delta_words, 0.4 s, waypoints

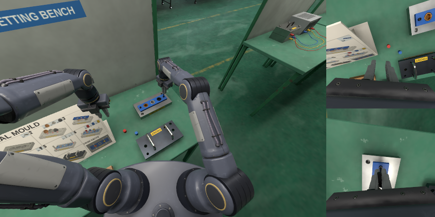R 8 633 601, 0 100 0, 68 0 -73, 5. L -290 499 317, 0 100 0, 98 0 20, 24. Base. Head 0 54. Camera 731, 0 81 58, 100 0 0

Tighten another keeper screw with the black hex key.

R near 2 cw 11 close 5 L down 1 near 1 B500500500 E499499
